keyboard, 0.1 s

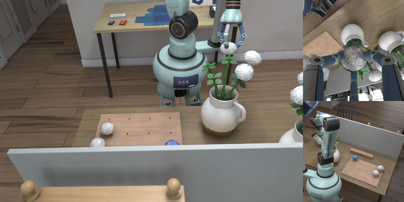R 312 526 1026, -8 92 -37, 49 -29 -82, 54, tips 0 -34 145, 31 17 145, -30 19 145. Base. Camera 930, -4 63 78, 100 6 0

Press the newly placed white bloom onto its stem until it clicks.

> a1 f3 s1 x15 thumb 0 -2 1 index 2 1 2 middle -2 1 2
